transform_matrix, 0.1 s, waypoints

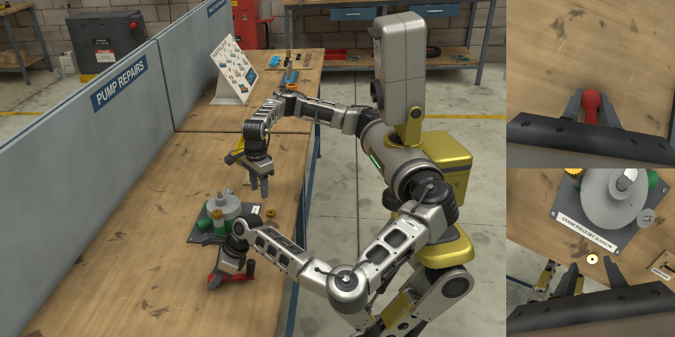R 432 -120 969, 0 0 -100, 44 -90 0, 47. L 598 135 866, 52 -5 -85, -15 -99 -3, 31. Base. Camera 517 1006 1725, -5 -86 -51, -99 11 -8
right matrix: 0.896 0.445 -0.001 0.432 0.445 -0.896 0.000 -0.120 -0.001 0.000 -1.000 0.969; gripper: 0.047
left matrix: 0.838 -0.154 0.523 0.598 -0.148 -0.988 -0.055 0.135 0.525 -0.032 -0.851 0.866; gripper: 0.031
base: 0.000 0.000 0.000

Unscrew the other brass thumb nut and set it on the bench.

right matrix: 0.985 0.174 -0.003 0.473 0.174 -0.985 0.001 -0.104 -0.003 -0.001 -1.000 0.988
left matrix: 0.840 -0.154 0.521 0.598 -0.148 -0.988 -0.054 0.135 0.523 -0.031 -0.852 0.867; gripper: 0.021
